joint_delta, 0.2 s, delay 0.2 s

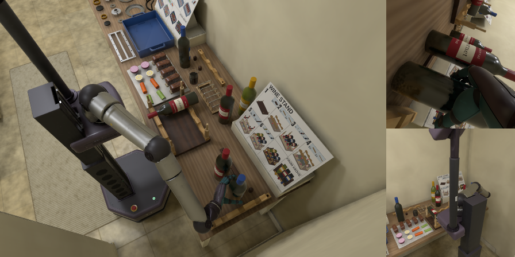R joints 66 94 -22 35 94 94 154, 460 -531 114, 92 -21 -34, 22 98 0, 95, tips 15 -8 124, 21 101 126, 4 102 125, -12 102 122, -28 102 104. Torso joints 873. Base. Camera 165 -731 1255, 20 44 -87, 90 -45 -2

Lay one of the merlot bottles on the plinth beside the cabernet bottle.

R500500500500500500499487t500507501i500498500m500495500r500496500l500499501 B500500500
